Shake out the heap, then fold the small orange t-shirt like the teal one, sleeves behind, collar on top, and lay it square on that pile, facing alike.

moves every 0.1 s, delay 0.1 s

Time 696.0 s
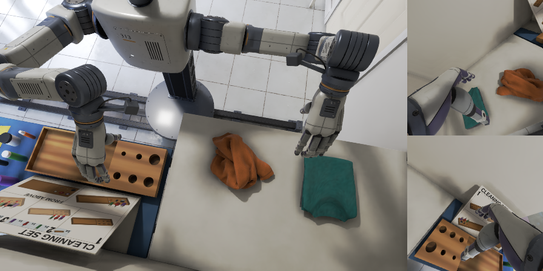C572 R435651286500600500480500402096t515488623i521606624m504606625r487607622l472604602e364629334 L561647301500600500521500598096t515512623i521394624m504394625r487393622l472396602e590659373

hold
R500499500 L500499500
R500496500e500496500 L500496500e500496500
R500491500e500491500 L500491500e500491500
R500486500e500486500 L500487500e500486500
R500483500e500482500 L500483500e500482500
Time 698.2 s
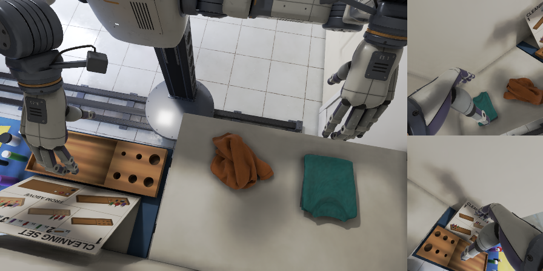C572 R435610286500600500480500402096t515488623i521606624m504606625r487607622l472604602e365587334 L561606300500600500521500598096t515512623i521394624m504394625r487393622l472396602e590618372

R500478500e500478500 L500478500e500478501
R500477500e500477500 L500476500e500477499
R500476500e500476500 L500477500e500477500
R500476500e500476500 L500476500e500477500
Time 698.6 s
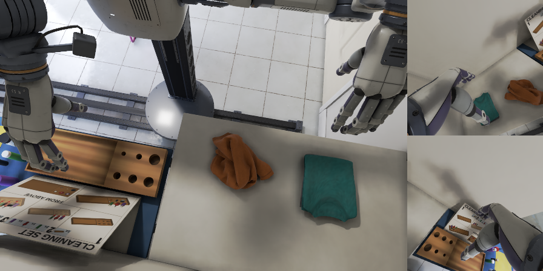C572 R435601286500600500480500402096t515488623i521606624m504606625r487607622l472604602e365578334 L561597300500600500521500598096t515512623i521394624m504394625r487393622l472396602e590609372

R500478500e500477500 L500478500e500477501
R500479500e500478500 L500478500e500478501
R500478500e500478500 L500478500e500478500
R500477500e500478500 L500477500e500478500
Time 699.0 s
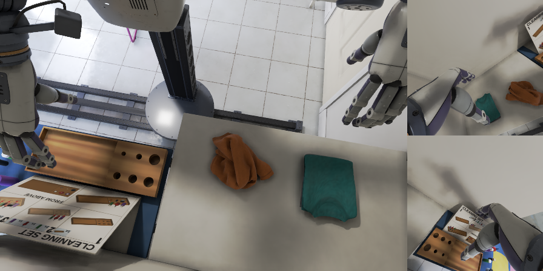C572 R435592286500600500480500402096t515488623i521606624m504606625r487607622l472604602e365569334 L561588300500600500521500598096t515512623i521394624m504394625r487393622l472396602e590600372

R500478500e500478500 L500478500e500478500
R500479500e500478500 L500479500e500479501
R500479500e500478500 L500479500e500479500
R500479500e500479500 L500479500e500479501
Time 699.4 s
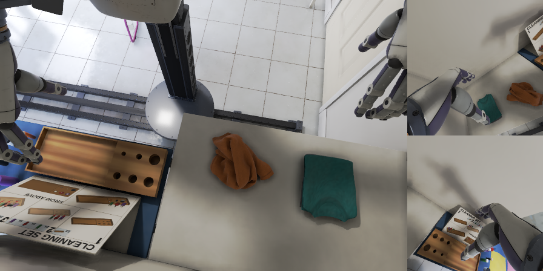C572 R435584286500600500480500402096t515488623i521606624m504606625r487607622l472604602e365560334 L561579300500600500521500598096t515512623i521394624m504394625r487393622l472396602e590591372

R500482500e499481500 L500482500e500481502
R500486500e499484499 L500487500e500484504
R500491500e499489499 L500491500e500489503
L500496500
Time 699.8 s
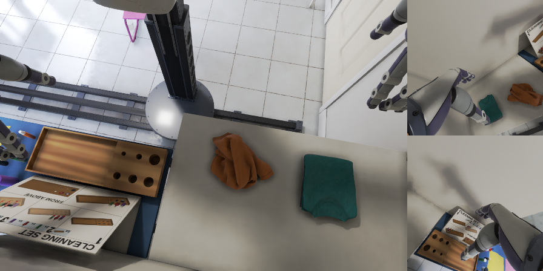C572 R435577286500600500480500402096t515488623i521606624m504606625r487607622l472604602e364554334 L561573300500600500521500598096t515512623i521394624m504394625r487393622l472396602e590584374

hold
hold
hold
hold
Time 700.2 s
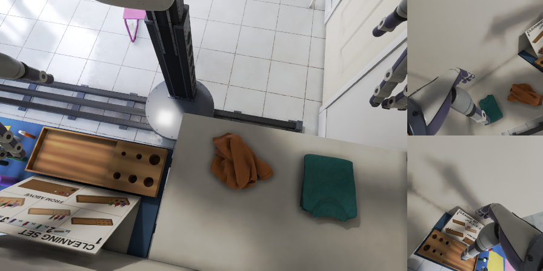C572 R435577286500600500480500402096t515488623i521606624m504606625r487607622l472604602e364554334 L561572300500600500521500598096t515512623i521394624m504394625r487393622l472396602e590584373

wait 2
L500501500
L501503498500499500500
L501507497501499500500
L502510496501498499500
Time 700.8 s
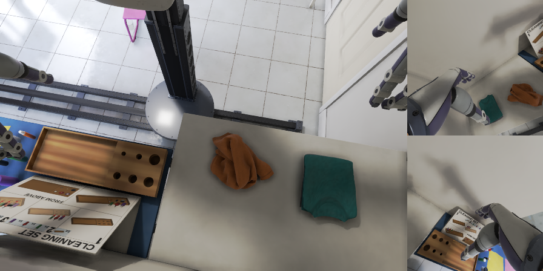C572 R435577286500600500480500402096t515488623i521606624m504606625r487607622l472604602e364554334 L561573300500600500520500598096t515512623i521394624m504394625r487393622l472396602e590585374

L502514495502497499500
L502517494502497499500e499507500
L502521493502497499500e499509499
L502524492502497499500e499510500
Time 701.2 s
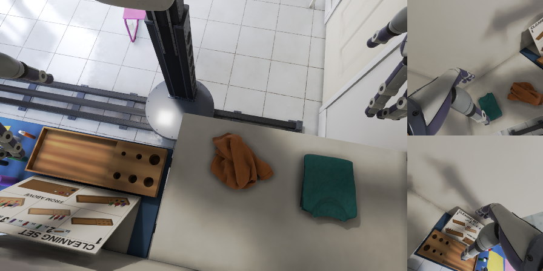C572 R435576286500600500480500402096t515488623i521606624m504606625r487607622l472604602e364554334 L562579298501600503517497599096t515512623i521394624m504394625r487393622l472396602e590587374

L501528491503496499500e499510501
R500499500 L500530491503497498500e499510502
L499533491502497498500e499511504
L497537491503497498500e499514503
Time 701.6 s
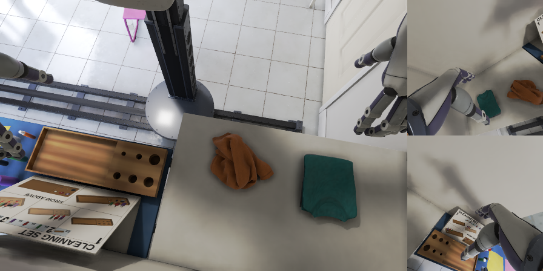C572 R435576286500600500480500402096t515488623i521606624m504606625r487607622l472604602e364554334 L562590295503600507512493599096t515512623i521394624m504394625r487393622l472396602e589591375

L494540491503498499500e498515501
L492542491503498499500e497517500
L489544491503499498500e496519498
L485546492502500498500e495520498
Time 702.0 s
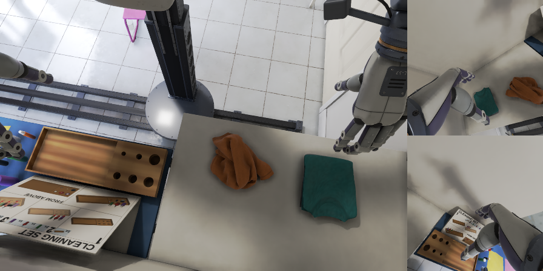C572 R435576286500600500480500402096t515488623i521606624m504606625r487607622l472604602e364554334 L560606292505599511509488599096t515512623i521394624m504394625r487393622l472396602e588597375

L481546493502502499500e495520498
L477547494502503499500e494520496
L473546495502504499500e494520495
L468546496501505499500e492521493
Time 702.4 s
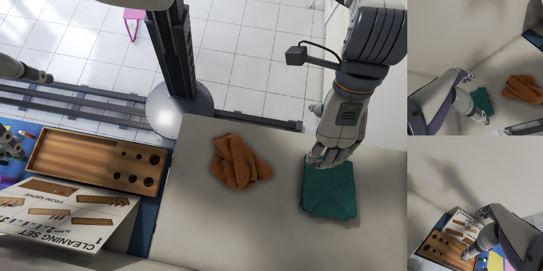C572 R435576286500600500480500402096t515488623i521606624m504606625r487607622l472604602e364554334 L552624289507599515511485598096t515512623i521394624m504394625r487393622l472396602e586605373

L464545497500506500500e491522493
L460542499500507500500e491521492
L456540501500508501500e490520490
L453537503499509501500e490519490
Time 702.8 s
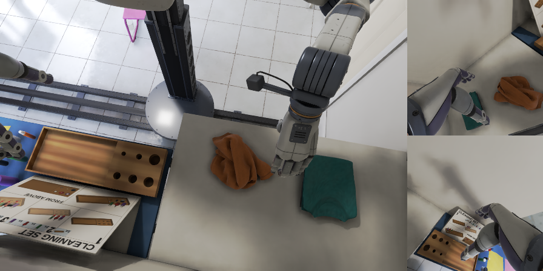C572 R435576286500600500480500402096t515488623i521606624m504606625r487607622l472604602e364554334 L538642288509598515519483597096t515512623i521394624m504394625r487393622l472396602e583613370

L451535505499510502500e489519489
L449531507498511502500e489518489
L448528510498512502500e488516488
L448525512498512502500e488514487
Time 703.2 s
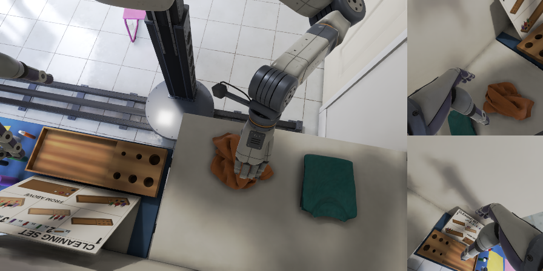C572 R435576286500600500480500402096t515488623i521606624m504606625r487607622l472604602e364554334 L519655290509599512533486593096t515512623i521394624m504394625r487393622l472396602e578620365

L448522514498512503500e489513487
L450518515497512504500e489511487
L453515516497512504500e490510488
L456512518497512503500e490508488
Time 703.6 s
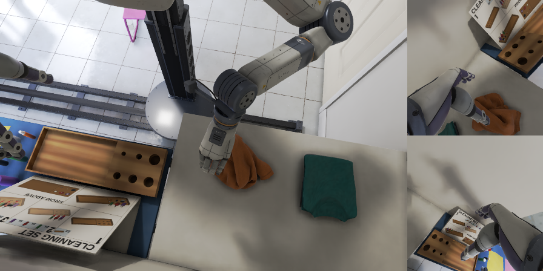C572 R435576286500600500480500402096t515488623i521606624m504606625r487607622l472604602e364554334 L498663296507599507548490587096t515512623i521394624m504394625r487393622l472396602e574624360

L459510519498511503500e490507488
L462508519498511503500e491505488
L466507518498510503500e492505489
L469506517498509503500e493504490
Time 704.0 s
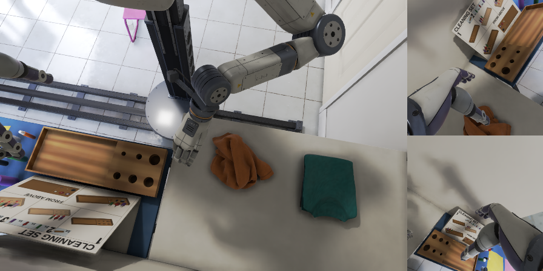C572 R435576286500600500480500402096t515488623i521606624m504606625r487607622l472604602e364554334 L482667303505600503561494579096t515512623i521394624m504394625r487393622l472396602e570627355

L474504516498508503500e493503491
L478503515499507503500e494502493
L482502513499506502500e495502494
L486502511499505502500e496501495
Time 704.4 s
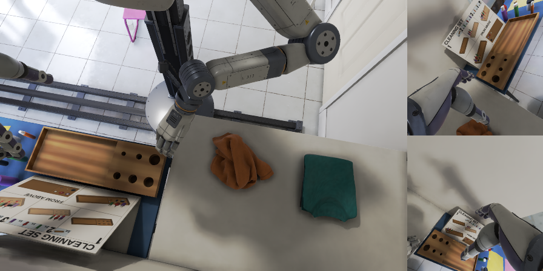C572 R435576286500600500480500402096t515488623i521606624m504606625r487607622l472604602e364554334 L472669309501600501569498572096t515512623i521394624m504394625r487393622l472396602e567628352

L490501508499504501500e497501496
L494501505e498500497
L497500502500501500500e499500498
hold
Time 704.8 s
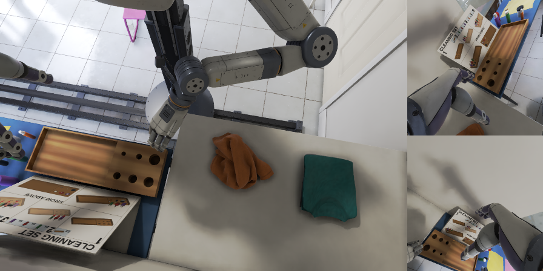C572 R435576286500600500480500402096t515488623i521606624m504606625r487607622l472604602e364554334 L469669312501600500573500569096t515512623i521394624m504394625r487393622l472396602e566628350

hold
L500500500
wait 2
R501501500500500499500
R504504501501499497500
R509508503503499493500e496505500
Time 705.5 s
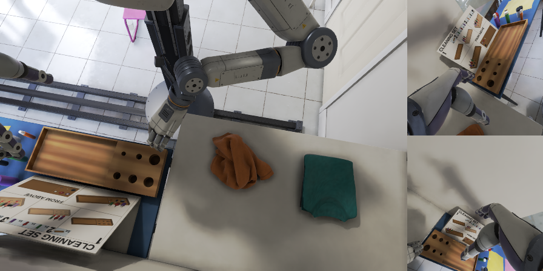C572 R436577286501600500480500402096t515488623i521606624m504606625r487607622l472604602e364554334 L468669312500600500573500569096t515512623i521394624m504394625r487393622l472396602e566628350

R514511504504499490500e496508499
R518514506505499486500e495510499
R523517509507498482500e494515498
R527518512510499478500e491518499
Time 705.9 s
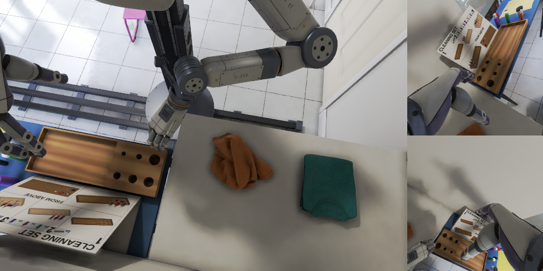C572 R442581288516599506482509402096t515488623i521606624m504606625r487607622l472604602e362558334 L469669312500600500573500569096t515512623i521394624m504394625r487393622l472396602e566629350

R530517516512500475500e490521499
R533515520515501471500e489522500
R535511524518502468500e489526500
R536507527522504466500e488529501
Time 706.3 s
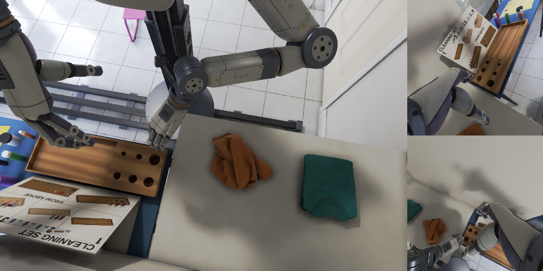C572 R456587295549585522489531405096t515488623i521606624m504606625r487607622l472604602e359567333 L468669312500600500573500569096t515512623i521394624m504394625r487393622l472396602e566628350

R535500529526505464500e488532502
R533493529530507462500e487532504
R528485528535509460500e486535506
R522479525540511460500e486536508
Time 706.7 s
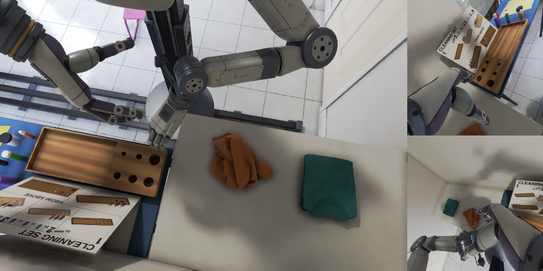C572 R471585307583540539506564423096t515488623i521606624m504606625r487607622l472604602e354579335 L469669312500600500573500569096t515512623i521394624m504394625r487393622l472396602e566629350

R515474519545512459500e486539510
R507472511550512460500e487541512
R497473502554512461500e488542514
R489476491558512461500e490542516
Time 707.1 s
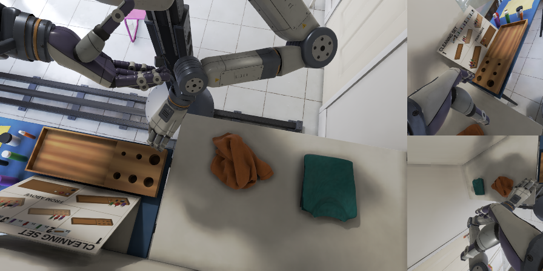C572 R476572313591468527539586469096t515488623i521606624m504606625r487607622l472604602e349594339 L468669312500600500573500569096t515512623i521394624m504394625r487393622l472396602e566628350

R480483481562513462500e489542519
R473494473563513463500e491541521
R466508467565512464500e490540524
R463523464565512465500
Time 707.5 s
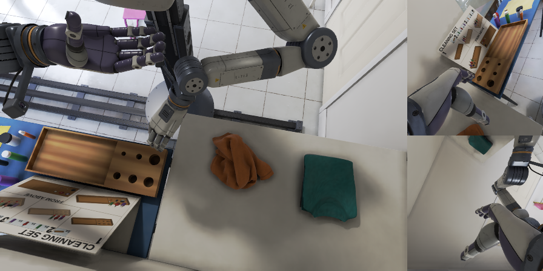C572 R467565303562430465578558522096t515488623i521606624m504606625r487607622l472604602e345609347 L468669312500600500573500569096t515512623i521394624m504394625r487393622l472396602e566629350

R461538464565513466500
R460552469564514467500e493535529
R461565477562514469500e494532530
R463574487560515470500e494528530
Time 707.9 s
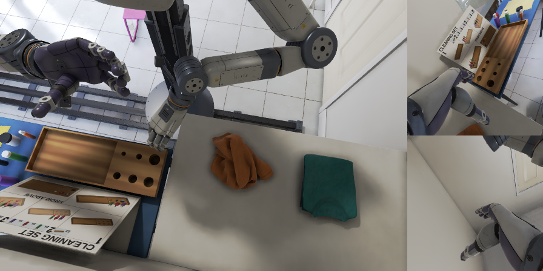C572 R450582288524469408595490529096t515488623i521606624m504606625r487607622l472604602e342622357 L468669312500600500573500569096t515512623i521394624m504394625r487393622l472396602e566628350

R466580498558516473500e495525529
R469583509556517475500e495522529
R473583520553517478500e496519528
R477578530549518482500e496516527
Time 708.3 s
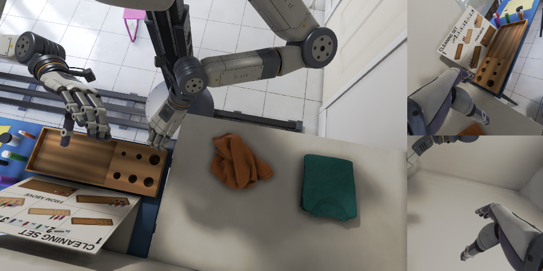C572 R436616288505539408584449483096t515488623i521606624m504606625r487607622l472604602e340631369 L468669312500600500573500569096t515512623i521394624m504394625r487393622l472396602e566629350

R479572538546518485500e497514525
R481565543542517488500e498512524
R484557545538516491500e497510521
R487548545534515493500e498507518
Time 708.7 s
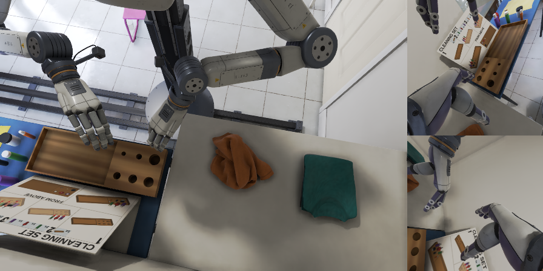C572 R428646304500585447564459435096t515488623i521606624m504606625r487607622l472604602e338636379 L468669312500600500573500568096t515512623i521394624m504394625r487393622l472396602e566629350

R488540543530513495500
R490532540526511497500
R491525536522509499500
R493519530517508500500
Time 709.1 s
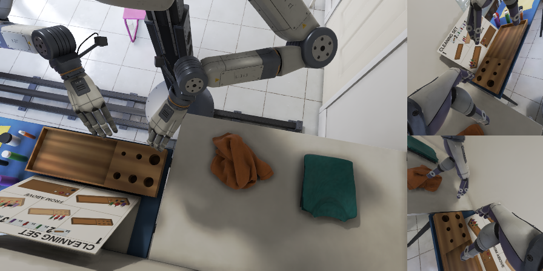C572 R424662322500599483549485414096t515488623i521606624m504606625r487607622l472604602e337638386 L468669312500600500573500569096t515512623i521394624m504394625r487393622l472396602e566628350

R495513523513506500500
R497508515509504500500
R498504508
hold
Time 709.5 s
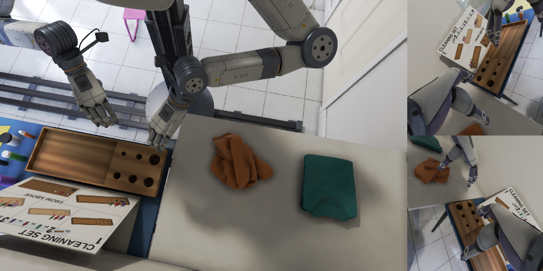C572 R422667332500600500543500410096t515488623i521606624m504606625r487607622l472604602e337639388 L468669312500600500573500569096t515512623i521394624m504394625r487393622l472396602e566628350

hold
hold
B500502500
B500509500
B500520500
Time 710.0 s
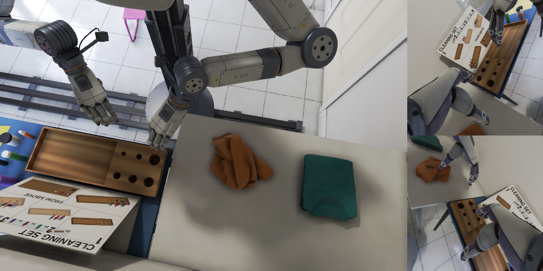C572 R422667332500600500543500410096t515488623i521606624m504606625r487607622l472604602e339639388 L469669312501600500573500569096t515512623i521394624m504394625r487393622l472396602e567628350

B500531500
B500542500
B500550501
B500558501
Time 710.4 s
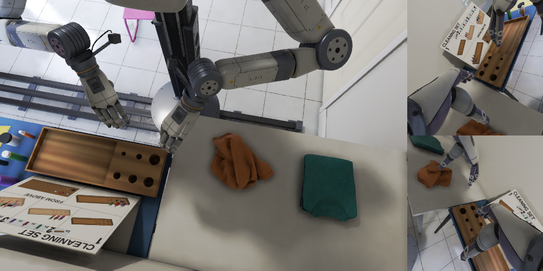C572 R436667329500600500543500410096t515488623i521606624m504606625r487607622l472604602e355638384 L483669309501600500573500569096t515512623i521394624m504394625r487393622l472396602e583628347

B500563500
B500567500
B500568500
B500568501
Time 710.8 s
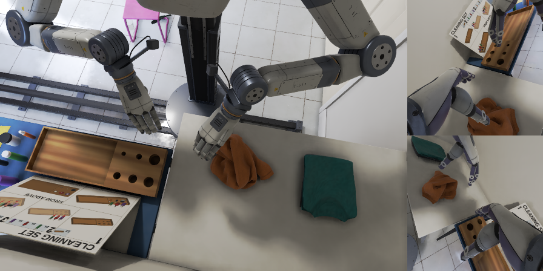C572 R462667323500600500543500410096t515488623i521606624m504606625r487607622l472604602e382639379 L509669303500600500573500569096t515512623i521394624m504394625r487393622l472396602e611628341

B500567501
B500563500
B501557500
B501549500
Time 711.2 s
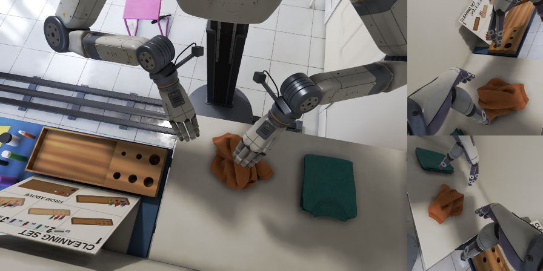C572 R490667318500600500543500410096t515488623i521606624m504606625r487607622l472604602e408639373 L537669298500600500573500569096t515512623i521394624m504394625r487393622l472396602e637628336

B500540501
L497500501500500500500 B499531500
R498500501 B500519500
B501509500
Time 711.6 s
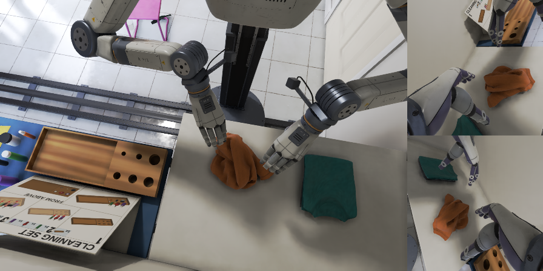C572 R506667314500600500543500410096t515488623i521606624m504606625r487607622l472604602e422639370 L553669294500600500573500569096t515512623i521394624m504394625r487393622l472396602e651628333

hold
L497500499
hold
hold
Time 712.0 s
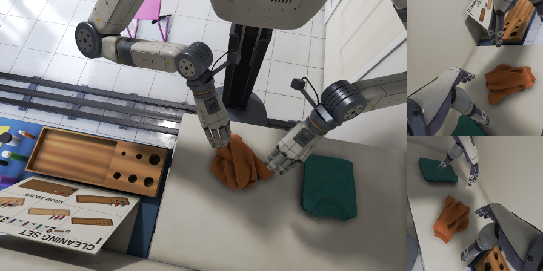C572 R506667314500600500543500410096t515488623i521606624m504606625r487607622l472604602e422639370 L553669294500600500573500569096t515512623i521394624m504394625r487393622l472396602e651628333

hold
hold
hold
hold
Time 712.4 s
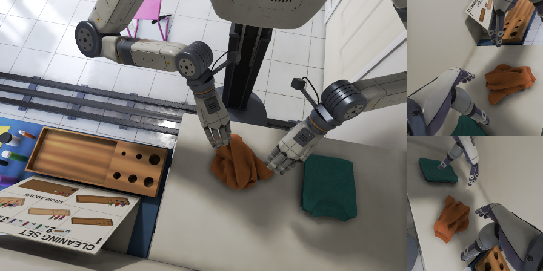C572 R507667314500600500543500410096t515488623i521606624m504606625r487607622l472604602e422639370 L554669294500600500573500569096t515512623i521394624m504394625r487393622l472396602e651628333

hold
hold
R502506502500501500500t500504501i500496501m500495500r500495500l500497502 L499505500500498500500t500496501i500504501m500505500r500505500l500503502
R503514503500503500500t500512501i500488501m500488500r500488500l500491505 L497512499500496500500t500489501i500512501m500512500r500512500l500509505
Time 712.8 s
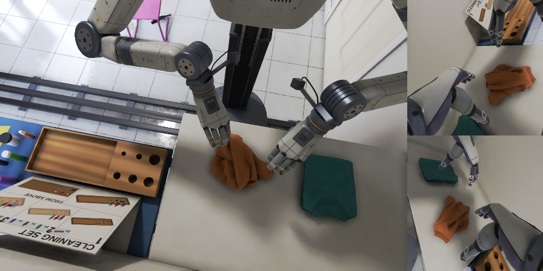C572 R507667314500600500543500410096t515488623i521606624m504606625r487607622l472604602e422639370 L554669294500600500572500569096t515512623i521394624m504394625r487393622l472396602e651629333

R504523505500505500500t500511501i500487501m500488500r500488500 L495520500500494500500i500513501m500512500r500512500
R504528506500506500500t500513500i500488500m500488500r500488500l501491504 L495525500500492500500t500487500i500512500m500512500r500512500l501509504
R505533507500506500500t500512500i500489500m500488500r500488500l501490503 L494529500500492500500t500488500i500510500m500512500r500512500l501510503
R505535507500506500500t500512500i500489500m500488500r500488500l501490502 L495532499500492500500t500494501i500502500m500502500r500507500l501506502
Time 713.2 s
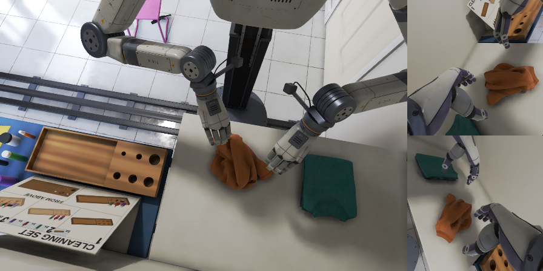C572 R508676316500600500537500407073t515502624i521590626m504592625r488592622l472594607e426643375 L552677294500600500566500575074t515498624i521410626m504408625r488408622l472406608e647635336

R504537506500505500500t500512500i500489500m500488500r500488500l500492501 L496534499500494500500t501482500i500509500m500505500r500505500l500505501
R502537503t500505500i500499500m500499500r500495500l500495500 L496534499500496500500t500495500i500502500m500501500
R501538502t501516498i500493499m500497499r500496500l500495500e504505510 L497536500t501485498i500508499m500506499
R501537501t500503500i500497500m500497500r500498500l500496500e503504508 L498536500t499506500i500499500m500502500
